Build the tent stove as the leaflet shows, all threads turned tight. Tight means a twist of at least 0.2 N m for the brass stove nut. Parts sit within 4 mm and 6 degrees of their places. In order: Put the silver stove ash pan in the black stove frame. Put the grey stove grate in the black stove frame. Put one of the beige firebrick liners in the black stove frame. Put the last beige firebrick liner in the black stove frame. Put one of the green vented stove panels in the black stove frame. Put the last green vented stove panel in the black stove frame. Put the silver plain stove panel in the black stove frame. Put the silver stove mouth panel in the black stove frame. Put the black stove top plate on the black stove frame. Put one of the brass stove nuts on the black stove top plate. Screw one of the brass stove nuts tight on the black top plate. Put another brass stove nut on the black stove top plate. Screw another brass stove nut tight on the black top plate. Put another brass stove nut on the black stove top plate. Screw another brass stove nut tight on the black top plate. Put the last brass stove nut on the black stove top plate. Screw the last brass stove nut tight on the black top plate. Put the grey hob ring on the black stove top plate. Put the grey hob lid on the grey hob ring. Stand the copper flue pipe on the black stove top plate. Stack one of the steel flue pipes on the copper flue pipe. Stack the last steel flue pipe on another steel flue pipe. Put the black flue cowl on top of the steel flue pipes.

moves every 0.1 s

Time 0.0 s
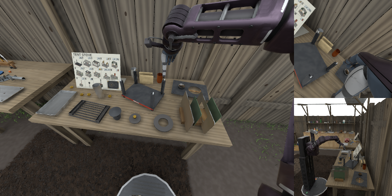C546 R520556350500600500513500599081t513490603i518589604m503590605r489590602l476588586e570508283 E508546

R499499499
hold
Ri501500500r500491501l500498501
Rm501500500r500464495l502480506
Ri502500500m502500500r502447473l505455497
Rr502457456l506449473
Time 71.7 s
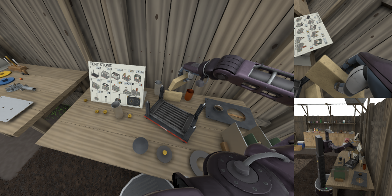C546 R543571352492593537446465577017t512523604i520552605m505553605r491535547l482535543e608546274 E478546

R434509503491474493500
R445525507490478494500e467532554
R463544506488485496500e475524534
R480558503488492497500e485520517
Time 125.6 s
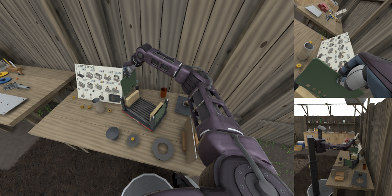C546 R470585379489599508420486559000t512534604i520542605m505544605r492536547l482535543e548558323 E478546

R484516518501513500500
R490512509501508500500
R496507503
hold
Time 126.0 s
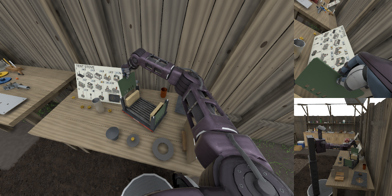C546 R467590383490599510426486566000t512534604i520542605m505544605r492536547l482535543e541560324 E478546

hold
hold
hold
hold
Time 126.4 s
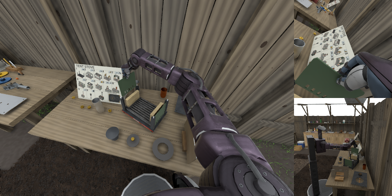C546 R467590384490599510426486566000t512534604i520542605m505544605r492536547l482535543e541560324 E478546

R500497498
R500497497
hold
hold
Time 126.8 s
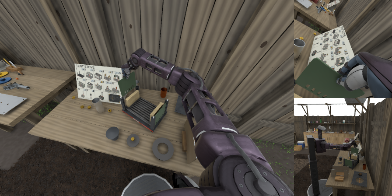C546 R467590383490599510426486566000t512534604i520542605m505544605r492536547l482535543e541560324 E478546

hold
R499499498m498480486
R500501498
R500503498
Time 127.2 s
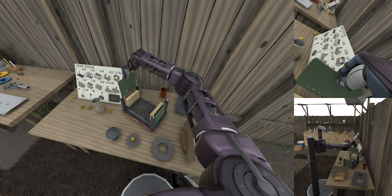C546 R467591383490599510426486566000t512534604i520542605m505544605r492536547l482535543e542560324 E478546

R500503498
R499502498
R499501498
R500502498
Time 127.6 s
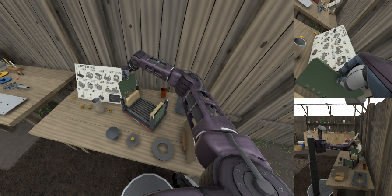C546 R467593383490599510426486566000t512534604i520542605m505544605r492536547l482535543e542561323 E478546

R500503498
R500504498
R499502498e502499499
R499501498e501497500
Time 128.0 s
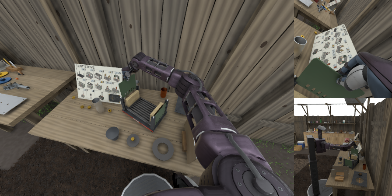C546 R467595383490599510426486566000t512534604i520542605m505544605r492536547l482535543e542562323 E478546

hold
hold
hold
R500505498
R500515498
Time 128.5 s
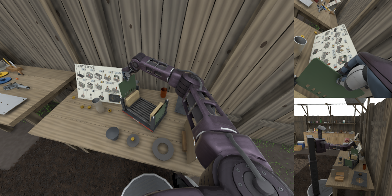C546 R467596383490599510426486566000t512534604i520542605m505544605r492536547l482535543e542562323 E478546

R501527498
R501535498
R501540498
R501541497
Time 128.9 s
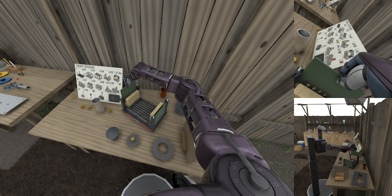C546 R467609383490599510426486566000t512534604i520542605m505544605r492536547l482535543e542569322 E478546

R501537497
R500532497
R500523498
R500514498
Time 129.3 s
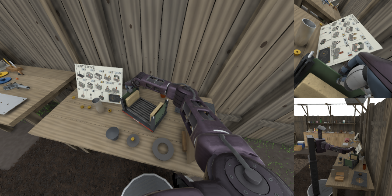C546 R468623382490599510426486566000t512534604i520542605m505544605r492536547l482535543e541575320 E478546

R500505498
hold
hold
hold
R500499498t503521491i496488495m499489494
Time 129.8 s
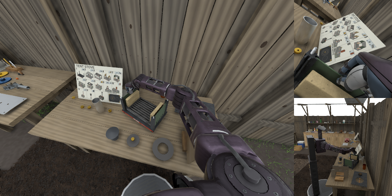C546 R468624382490599510426486566000t512534604i520542605m505544605r492536547l482535543e541576320 E478546

Rt500499500i500499500m500499500
Rt500498500i501502500m500502500
Rt500496500i504503500m500504500
Rt500494500i502510500m500506499r500500501l500500501
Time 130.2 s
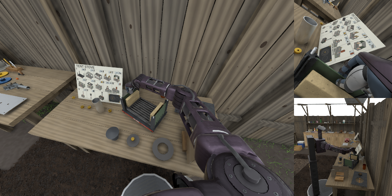C546 R468624383490599510426486566004t512530604i520546606m505548606r492536547l482535543e540576320 E478546

R500499499t501495500i501509499m500506499r500499504l501498502
Rt501497500i500505499m500504499r500499503l500498504
Rm500501501r500499505l500499503
Rt500498501i500499501m500500501
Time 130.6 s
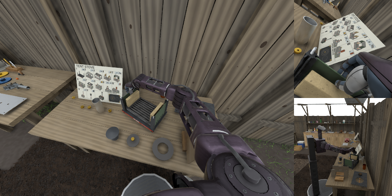C546 R468624383490599510426486566012t513528604i520553605m505552605r492534552l482533546e540576320 E478546

Rt500498501r500499504l500500501
Ri500499500r500500502l500500501
Rl500500501
Rr500500501l501500503
hold
Rt500498501
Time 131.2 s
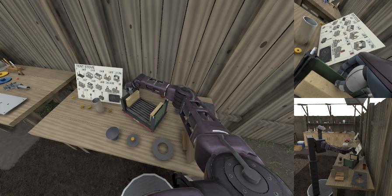C546 R468624383490599510426486566011t513528604i520552605m505552606r492534556l482533550e540576321 E478546

Rt500497501
R500501499
hold
hold
hold
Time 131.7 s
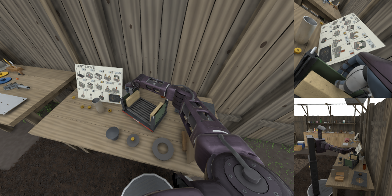C546 R468624383490599510426486566012t513528605i520552605m505552606r492534556l482533550e540577321 E478546

R500490499t500491500i500505500m500505499
R501479498t500490500
R506471494501499500500t500493500m500504500e516484503
R514470487501498500500t500499500
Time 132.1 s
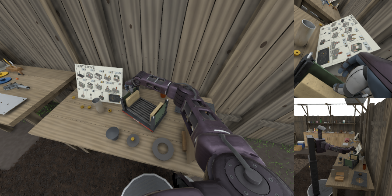C546 R469618382490599510426486566025t513519605i520556605m505557605r492534556l482533550e543573321 E478546

R529474475500496500500t500502500
R543479465500494501500t500503500
R552485458500492501500
R554489455500491501500
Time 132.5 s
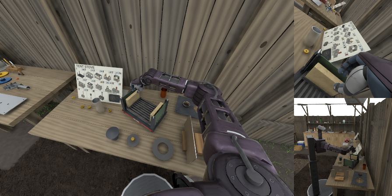C546 R481611373489599511423485562023t513521605i520556605m505557605r492534556l482533550e564570317 E478546

R554492454500491501500
R555495453500490501500
R555496454500489501500
R555497454499489501500
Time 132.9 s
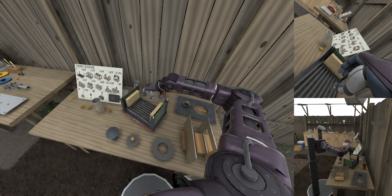C546 R504608354486599510415483550022t513522605i520556605m505557605r492534556l482533550e587565303 E478546

R555499455499489501500
R555500455500489501500
R555501455500489501500
R555502455500489501500
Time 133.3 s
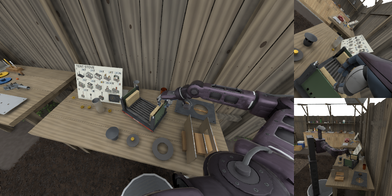C546 R523608338484598508410482539022t513522605i520556605m505557605r492534556l482533550e604555284 E478546

R555504455500489501500e523471445
R554506456500490501500e517477446
R554508457499491501500e513484447
R552511458499492501500
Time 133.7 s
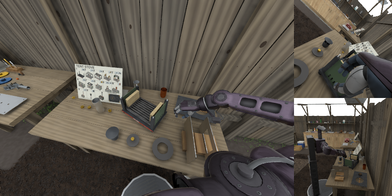C546 R547610319481598506405481525022t513522605i520556605m505557605r492534556l482533550e611546263 E478546

R546516463500494501500
R537519470500495500500
R524518482500496500500
R512515491
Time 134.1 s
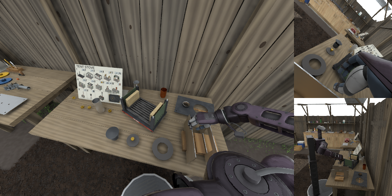C546 R562617307480598504404479518022t513522605i520556605m505557605r492534556l482533550e612545251 E478546

R504510497
hold
hold
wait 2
R498499501
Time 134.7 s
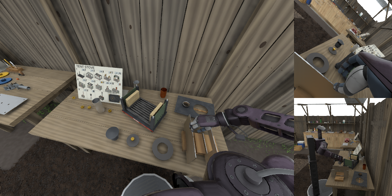C546 R563619306480598504404479517022t513522605i520556605m505557605r492534556l482533550e612546250 E478546

R498499502
R498500502
hold
hold
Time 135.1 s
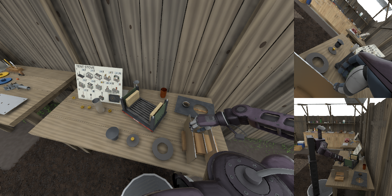C546 R563619307480598504404479517022t513522605i520556605m505557605r492534556l482533550e612546251 E478546

hold
R498507500500500499500
R497516500500501499500
R497522500499501499500
R498522501
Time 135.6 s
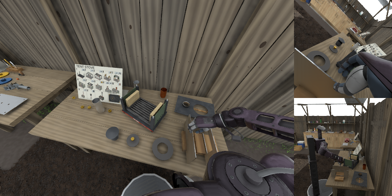C546 R563623307481598504404480518022t513522605i520556605m505557605r492534556l482533550e612547254 E478546

R498518501500500499500
R498513500
R499507499
hold
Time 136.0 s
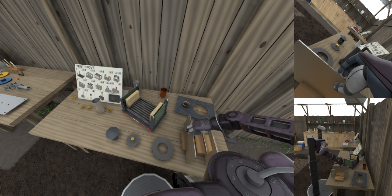C546 R562630307481598504404481518022t513522605i520556605m505557605r492534556l482533550e612549256 E478546

hold
hold
Rt500506500i500496500m500495500
hold
Rt500506500i500495500m500495500
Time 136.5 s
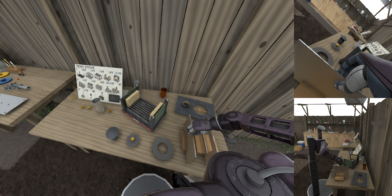C546 R562630307481598504404481518015t513526605i520554605m505554605r492534556l482533550e612549256 E478546

Rt500505500i500495500m500495500
Rt500505500i500495500m500495500
Rt500505500i500495500m500494500
Rt500506500i500495500m500494500
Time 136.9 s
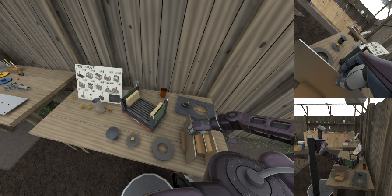C546 R562630307481598504404481518002t513532605i520547605m505547606r492534556l482533550e612549256 E478546

Rt500505500i500495500m500494500
Rt500503499i500497500m500498499
Rt502519491i498492496m499492494r500500499l500500499
Rt505534480i496485492m498485490r500500497l500500498
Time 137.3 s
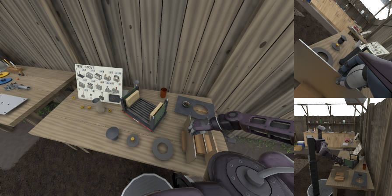C546 R562630307481598504404481518000t513534605i520545605m505545605r492534555l482533549e612549256 E478546

Rt507541470i495480488m498480486
Rt507539472l500500498
Ri497479488m497479486r500500498l500500498
Rt507538473r500500498
Rm498479486r500500498l501500498
R499498500
Rt506538473r500500498l500500498
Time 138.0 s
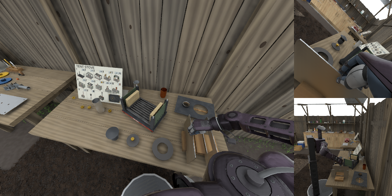C546 R562630307481598504404481518000t513536604i520545605m505545605r492534550l482533545e612549256 E478546

hold
hold
R499489500r499501498l500501499
R499481500
R499473500500502500500
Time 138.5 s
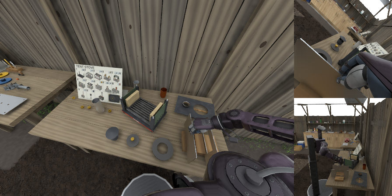C546 R562626307482598504404481518000t513536604i520545605m505545605r491534548l482534544e612548255 E478546

R499468499500504500500
R500461499500508500500
R499455499500514500500
R499449499500520500500
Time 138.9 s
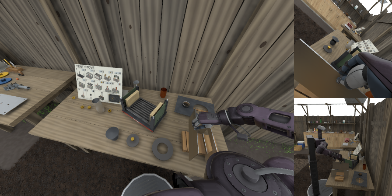C546 R562614307482598506406481528000t513536604i520545605m505545605r491534548l482534544e612542246 E478546

R499445499500525500500
R499445500500527500500e485460467
R500449501500528500500e482461470
R503453504500528500500e481467473
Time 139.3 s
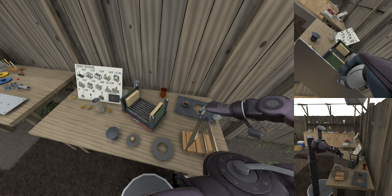C546 R563591307486598512424482562000t513536604i520545605m505545605r491534548l482534544e607527233 E478546

R507456506500528500500e481472475
R512460509500528500500e480472482
R516464512500528500500e479470489
R519469515500528500500e479470497
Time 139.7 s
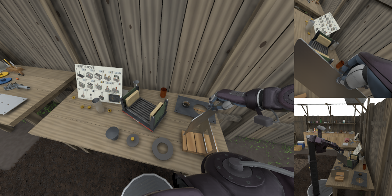C546 R569577311492598515452483586000t513536604i520545605m505545605r491534548l482534544e599515225 E478546

R522474518500528500500e484477501
R525480520500528500500e490485506
R528484522500529500500e494488511
R530488524500529500500e494485518
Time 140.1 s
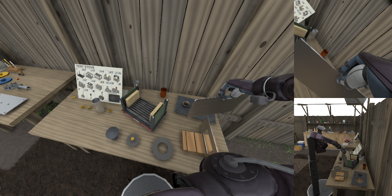C546 R578571318497599516482483597000t513536604i520545605m505545605r491534548l482534544e594506227 E478546

R531492525500528500500e498489522
R532496525500528500500e508504522
R534497526501529500500e519520522
R537497528501529500500e525530524
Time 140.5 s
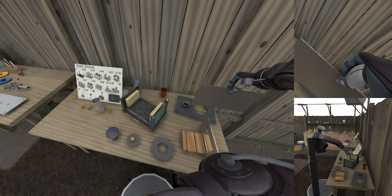C546 R593569329504599516524483596000t513536604i520545605m505545605r491534548l482534544e597507235 E478546

R540497530500528500500e520524531
R540498530500526500500e511514536
R537498529500523500500
R529498523500516500500
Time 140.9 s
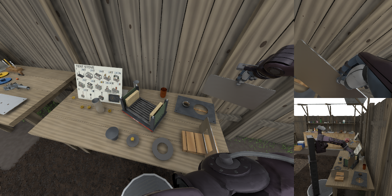C546 R608569340508599514553484583000t513536604i520545605m505545605r491534548l482534544e602513247 E478546

R521498515500511500500
R511498507
hold
hold
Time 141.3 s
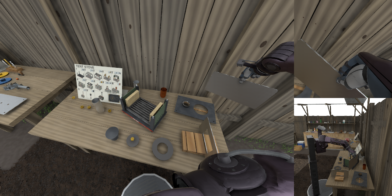C546 R613569344509599513558484580000t513536604i520545605m505545605r491534548l482534544e602515252 E478546

hold
hold
hold
R498498498
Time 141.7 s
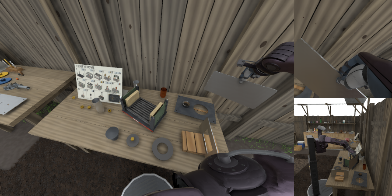C546 R613569344509599513558484580000t513536604i520545605m505545605r491534548l482534544e602515252 E478546

Rt505538474r500501499l500501499
hold
hold
hold
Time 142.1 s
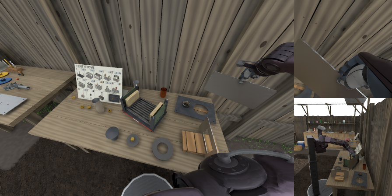C546 R613569343509599513558484580000t513536604i520545605m505545605r491535547l482535543e602515252 E478546

B503503500
B508510500
B515517500
B521524500
